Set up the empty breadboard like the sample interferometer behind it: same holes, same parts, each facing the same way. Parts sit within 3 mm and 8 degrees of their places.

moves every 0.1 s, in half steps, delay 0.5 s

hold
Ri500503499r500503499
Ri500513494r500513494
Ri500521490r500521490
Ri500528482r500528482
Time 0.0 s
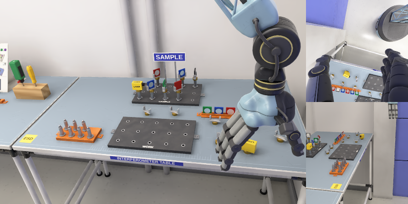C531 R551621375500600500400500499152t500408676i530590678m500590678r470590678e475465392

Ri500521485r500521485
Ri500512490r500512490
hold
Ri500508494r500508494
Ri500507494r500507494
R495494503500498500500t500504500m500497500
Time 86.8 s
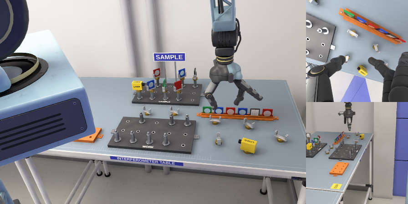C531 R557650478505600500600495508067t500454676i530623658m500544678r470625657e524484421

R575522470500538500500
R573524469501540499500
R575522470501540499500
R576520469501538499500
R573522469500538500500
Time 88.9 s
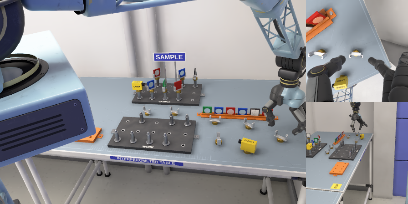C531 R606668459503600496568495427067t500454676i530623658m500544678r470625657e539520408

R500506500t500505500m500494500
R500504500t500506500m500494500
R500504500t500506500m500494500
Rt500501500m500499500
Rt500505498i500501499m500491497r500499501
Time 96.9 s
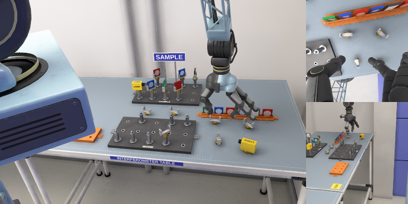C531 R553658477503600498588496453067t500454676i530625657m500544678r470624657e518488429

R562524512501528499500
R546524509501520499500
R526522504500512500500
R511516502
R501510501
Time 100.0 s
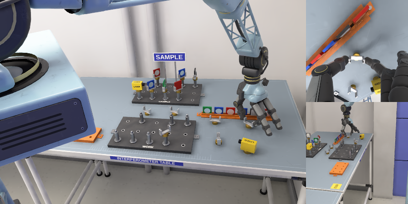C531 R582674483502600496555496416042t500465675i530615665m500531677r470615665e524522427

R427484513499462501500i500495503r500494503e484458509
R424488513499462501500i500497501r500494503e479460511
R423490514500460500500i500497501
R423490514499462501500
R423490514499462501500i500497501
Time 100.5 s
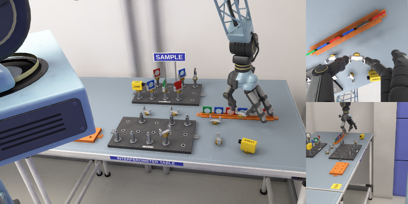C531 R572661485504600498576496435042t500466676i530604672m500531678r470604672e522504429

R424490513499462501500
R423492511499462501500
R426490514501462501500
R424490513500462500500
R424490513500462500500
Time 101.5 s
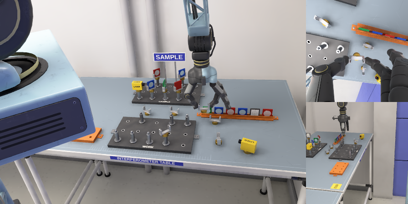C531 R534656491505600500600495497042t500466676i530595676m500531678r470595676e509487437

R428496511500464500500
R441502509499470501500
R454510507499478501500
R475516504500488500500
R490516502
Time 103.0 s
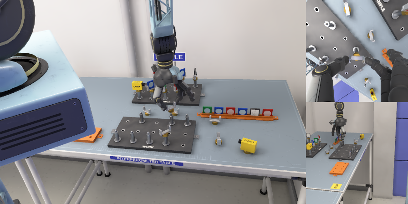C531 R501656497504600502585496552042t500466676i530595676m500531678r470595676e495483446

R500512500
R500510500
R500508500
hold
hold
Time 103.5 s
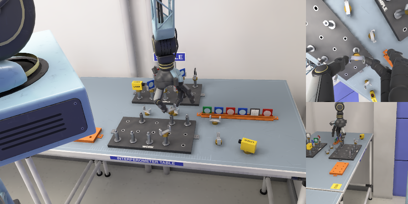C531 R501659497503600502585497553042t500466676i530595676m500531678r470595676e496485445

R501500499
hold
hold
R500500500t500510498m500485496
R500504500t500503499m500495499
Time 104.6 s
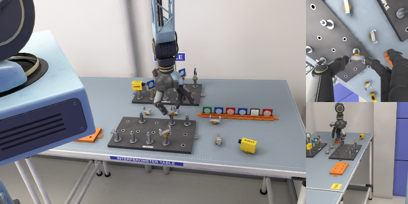C531 R501662497503600502585497553043t500465676i530595676m500532678r470595676e496488446

R500484500t500489500i500519489m500510500r500517491
R501472499t500491500i500520488m500509500r500520487
R506458500500508500500t500495500i500519487r500519487
R513452498500518500500i500513490
R531458498500526500500i500509493r500509493
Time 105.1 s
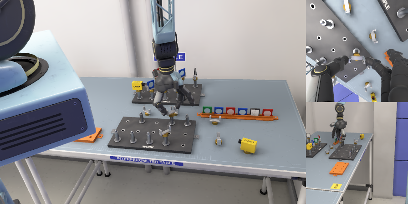C531 R501662497503600502585497553050t500462676i530596676m500535678r470597676e496488446

R548472497500530500500i500505496r500504496
R565490496500532500500i500503498e536504478
R572506497500536500500r500503497e539520481
R575520497500538500500r500503497e536534487
R575524497500538500500r500503497e529538491
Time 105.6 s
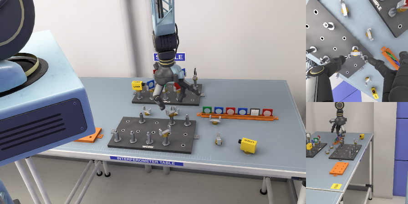C531 R502653497503600502589496546067t500454676i530621660m500544678r470622660e496481444

R575528497500538500500r500503497
R575528497501538499500
R573528496501538499500r500503497
R572526497501538499500
R571530496500538500500
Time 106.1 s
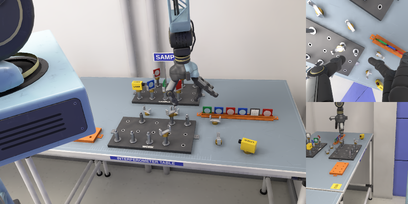C531 R519653497504600501598496517067t500454676i530625657m500544678r470621660e503483440

R569530498500536500500r500503497
R556532497500530497500r500506494
R541530499500522497500
R521524500501512499500r500507494
R508518500501506499500
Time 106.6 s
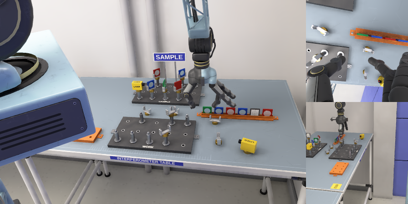C531 R538660496503600499598496483067t500454676i530625657m500544678r470619662e510493438

Rr500503497
R497504500r500503497
hold
Rr500503497
Rr500505496
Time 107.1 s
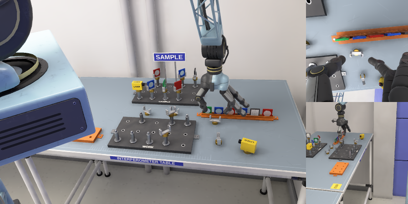C531 R549668496503600498593496463067t500454676i530625657m500544678r470620661e513505437

R501506499500498500500t500503500m500497500r500504496
R501520499499496501500t500505500m500495500
R501530499499496501500
R500532500t500505500m500495500
R500526500t500505500m500495500
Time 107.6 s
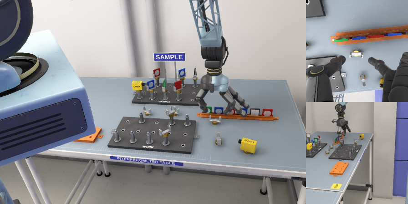C531 R549669496504600499593496463067t500454676i530625657m500544678r470621661e513506438

R499518499t500505500m500495500
R501508501t500505500m500495500
R500504500t500505500m500495500
R499504499t500505500m500495500
Rt500505500m500495500
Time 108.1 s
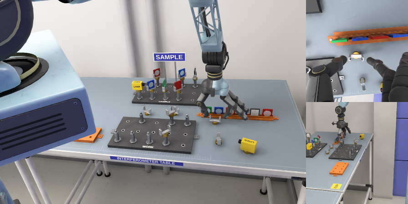C531 R549674496503600498594496465057t500459676i530625657m500539678r470625657e513511438

R499504499t500502499m500496499r500499501
Rt500507498i500497503m500488497r500495504
R501502499t500512497i500493506m500480494r500493506
Rt500513497i500491508m500479494r500492506
R500492500500498500500t500514497i500492507m500479494r500492506e507492493
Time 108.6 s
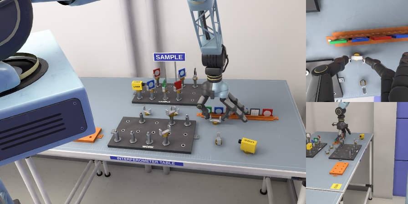C531 R549676496504600498594496465045t500465676i530625657m500533678r470625657e513513438

R500480500i500492506r500492506
R497460500500496500500i500492506r500492505
R493440499500490500500i500494504r500492505
R483424504500482500500i500495504r500492505
R469420502500478500500i500497502r500492504
R449424506500476500500i500498501r500493504
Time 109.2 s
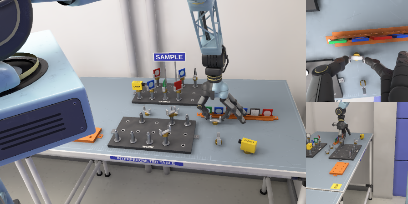C531 R549676496504600498594496465042t500466676i530617664m500531678r470616663e514513437

R431432508500474500500i500499500r500493504
R414444512499472501500
R404458511499472501500i500504497r500495503
R397470513499472501500r500495502e456458519
R389480513499470501500e450466523
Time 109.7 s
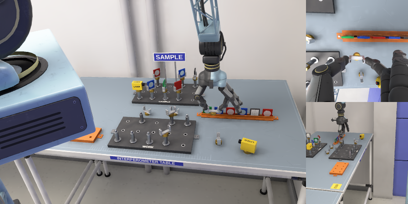C531 R544660496504600499597496478042t500466676i530607671m500531678r470603671e512494437

R385488515499470501500e446474527
R385494515500470500500e441478530
R385500512500470500500e439484532
R383500514499468501500e437488532
R383498514499470501500e435488531
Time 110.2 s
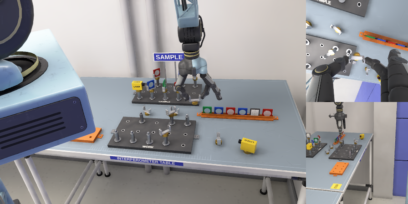C531 R524649498504600500600496499042t500466676i530602674m500531678r470597675e503481440

R385500515499470501500e434492529
R392506510500472500500e438498528
R406514510500474500500
R427526507500478500500
R455536505500484500500
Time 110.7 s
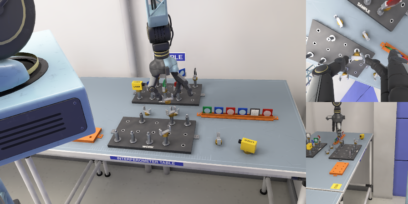C531 R495647502504600501596496526042t500466676i530602674m500531678r470594676e487476447

R476536503500490500500
R493528499
R499516499
hold
hold
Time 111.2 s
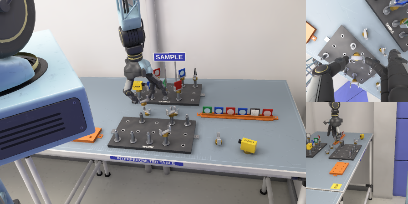C531 R470650505504600502587496549042t500466676i530602674m500531678r470594676e472476454

R500500500
hold
hold
R500504500
R500510500501498501500
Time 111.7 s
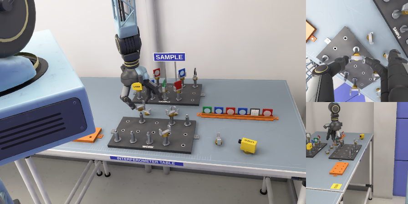C531 R467656505504600502585496552042t500466676i530601674m500531678r470594676e469481457

R500514500
R501514499
R499512499
R499510499
R499508499
R501506499
hold
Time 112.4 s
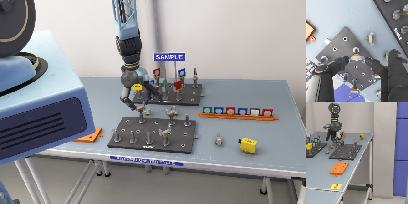C531 R467658505503600503585496553042t500466676i530601674m500531678r470594676e470483457

hold
R500500500
hold
hold
R500502500t500507498i500503498m500489497
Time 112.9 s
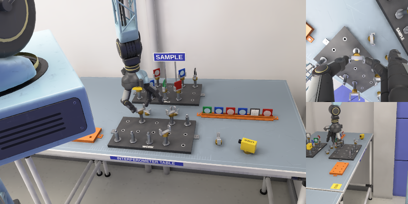C531 R467661505503600502585496553042t500466676i530601674m500531678r470594676e470485458

R499504499t500501500i500501500m500499500
R499506499t500499500m500501500
R500506500t500499500
R501502499t500499500m500500499
R501498499t500499500m500501500r500502499
R501496499t500495500i500505497m500505500r500507497
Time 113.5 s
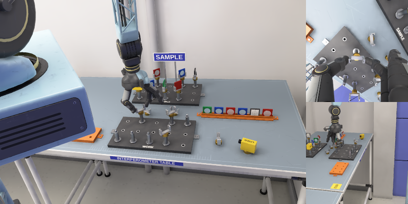C531 R467661505503600503585496553043t500466676i530601675m500532678r470594676e470485458

R500494500t500490500i500513491m500509500r500515492
R500484500t500489500i500515489m500510500r500521488
R500474500500502500500t500492500i500511492r500519488
R502468504499512499500t500496500i500511491r500516489
R503468508499524499500i500509493r500510492
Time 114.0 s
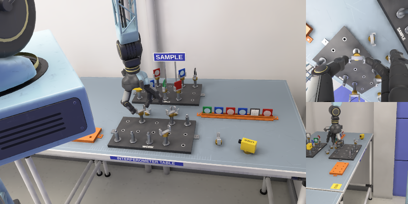C531 R467662505503600503585496553048t500463676i530603674m500535678r470596675e469486458

R505474515500534500500i500507494
R507484519500538500500
R508494524500540500500r500502499e495506503
R507500525500538500500i500501499e495514506
R507504528500538500500e495516506
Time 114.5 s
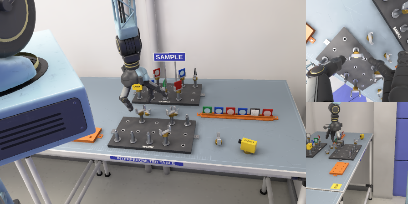C531 R467657506504600502587496548067t500454676i530619662m500544678r470620661e469482457

R509506526500538500500
R507510525500538500500
R508510524500538500500
R507512525500538500500
R507512522500538500500
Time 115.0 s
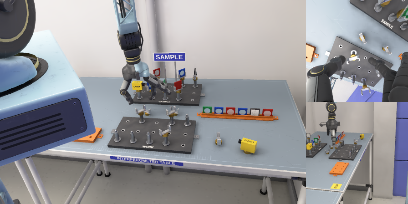C531 R468654511504600501598496517067t500454676i530624657m500544678r470625657e467481458

R505516521500540500500
R507514522501540499500
R507518519501538499500
R508518518501538499500
R507520517500538500500
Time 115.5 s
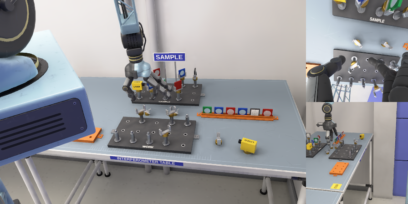C531 R470657518504600498598496480067t500454676i530625657m500544678r470625657e464488460

R505524512500538500500
R503528508500536500500
R503528508501534499500e495532506
R502524504501522499500e499526504
R501518501e500518503
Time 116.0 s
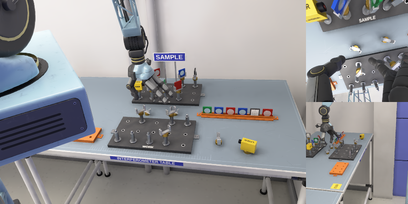C531 R472661523504600498587496450067t500454676i530625657m500544678r470625657e461494462

R501510499501502501500e499508501
Re500502500
R500498500500500500500
hold
hold
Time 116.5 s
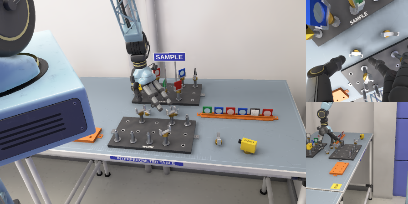C531 R473668525503600497570495429067t500454676i530625657m500544678r470625657e459502464

R499512501t500504500m500497500
R499524501t500505500m500495500
R499532499
R499530499t500505500m500495500
R500522497t500505500m500495500
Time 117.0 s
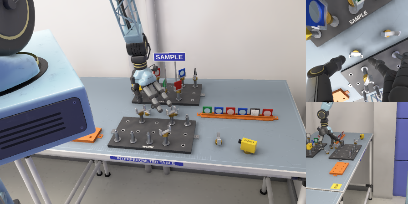C531 R473669525503600497570496429067t500454676i530625657m500544678r470625657e458503464

R501512499t500505500m500495500
R501506499t500505500m500495500
R500504500t500505500m500495500
R500504500t500505500m500495500
Rt500505500m500495500
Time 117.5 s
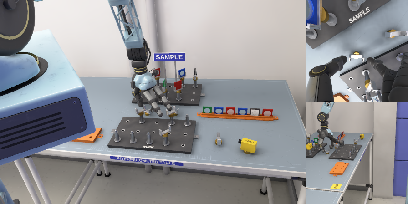C531 R472675525503600496570496429057t500459676i530625657m500539678r470625657e458508465

R500502500t500502499m500497499
Rt500507498i500495504m500489497r500496503
Rt500512496i500493506m500481494r500493506
R500496500t500513496i500493506m500479494r500493506
R501484499t500514496i500492506m500479494r500492506
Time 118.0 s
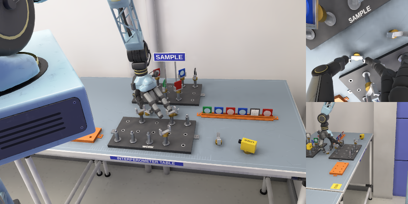C531 R472676525503600497570496429045t500464676i530625657m500533678r470625657e458510465

R501470499t500513497i500492506r500492506
R500448497i500492506r500492506
R499432499500498500500i500492505r500492505e502434491
R499422499500486500500i500492505r500492505e509430490
R498424493500474500500i500492505r500492505
R496426486500464500500i500492505r500492505
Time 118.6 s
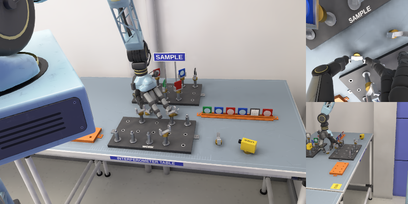C531 R472675525503600497570496429042t500466675i530616664m500532677r470616664e458508465

R496430478499460499500
R491438465497460500500
R488448454499460501500
R486462444499460501500
R484474437499460501500
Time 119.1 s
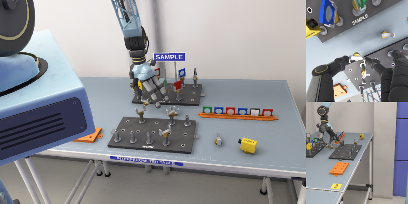C531 R472660524503600498576496435042t500466675i530605671m500532677r470605671e459494463

R481486432497462500500
R482498430499462499500
R482506430500460500500
R482512430499460501500
R482514430499460501500
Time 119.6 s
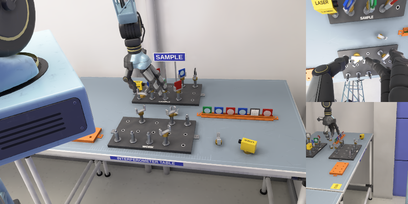C531 R470645515504600499594496466042t500466675i530600675m500532677r470599675e461476458

R482518430497462500500
R482518430500462500500
R482518430500460500500
R482518430500460500500
R482520433497462500500
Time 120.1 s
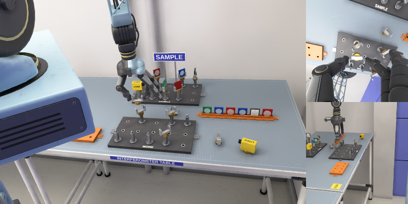C531 R465645498504600500600496500042t500466675i530599675m500532677r470599675e461468455

R486524444499466499500
R489526455500474500500
R494524473500484500500
R499518489
R501510499
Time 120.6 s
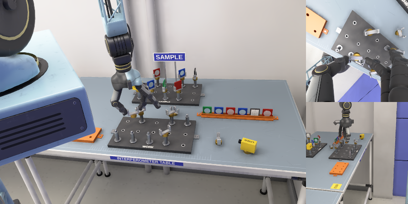C531 R461650480504600502594496535042t500466675i530599675m500532677r470599675e456467455

R500504500
hold
hold
hold
R499506499501498501500
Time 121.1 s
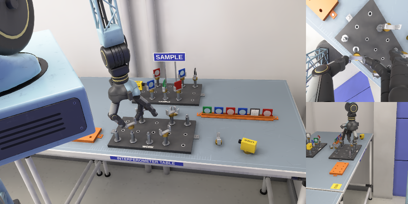C531 R459655471504600502585496553042t500466675i530599675m500532677r470599675e449471458

R499512499
R499516499501498501500
R500514500
R500512500
R501510499
R500508500
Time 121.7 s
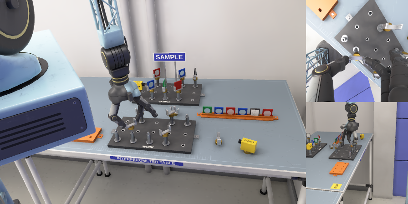C531 R458656471504600502585496553042t500466675i530599675m500532677r470599675e449472459

R500508500
R500504500
hold
hold
hold
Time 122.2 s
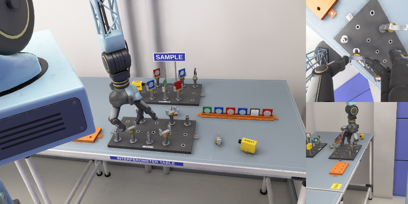C531 R458660471503600503584496554042t500466675i530599675m500532677r470599675e449476460

R500502500t500510498m500485496
R500504500t500503499m500495499
R500506500t500499500m500501500
R500506497
R500502497t500499500
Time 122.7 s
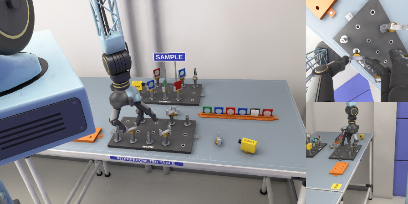C531 R458661471503600503584496553042t500466675i530599675m500532677r470599675e449477460

Rt500499500m500501500
R500496500t500497500m500502500
R500494500t500494500i500508495m500506500r500508495
R500482500i500514491r500514491
R504470498500504500500i500515490m500504500r500519487
